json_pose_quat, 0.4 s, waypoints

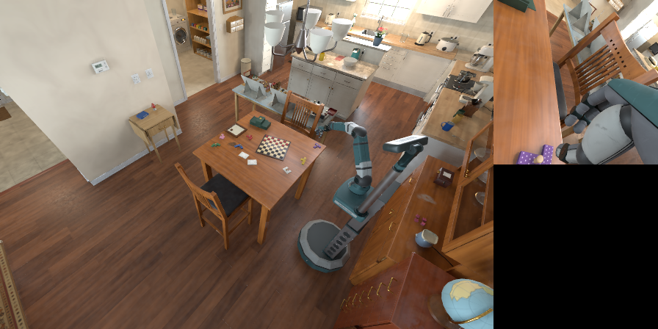R 639 -333 170, 0 0 -100, 85 -52 -1, 25, tips 15 27 124, 24 66 125, 7 67 125. Base. Camera -44 1267 1535, 48 -44 -76, -67 -74 1
{"arm": {"position": [0.639, -0.333, 0.170], "rotation": [0.003, -0.872, -0.490, 0.000], "gripper": 0.025, "thumb": [0.015, 0.027, 0.124], "index": [0.024, 0.066, 0.125], "middle": [0.007, 0.067, 0.125]}, "base": [0.000, 0.000, 0.000]}

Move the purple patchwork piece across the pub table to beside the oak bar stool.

{"arm": {"position": [0.647, -0.369, 0.138], "rotation": [-0.002, -0.880, -0.475, -0.002], "gripper": 0.024, "thumb": [0.015, 0.028, 0.124], "middle": [0.007, 0.066, 0.126]}}
